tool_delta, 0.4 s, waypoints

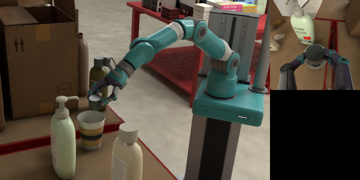R -94 510 1049, -60 58 -55, -67 0 74, 36, tips 0 -25 122, 10 25 123, -10 26 123. Camera 674, 2 41 91, 100 -5 0

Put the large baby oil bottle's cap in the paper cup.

R487498538500492500485t500525491i500480494m500479494
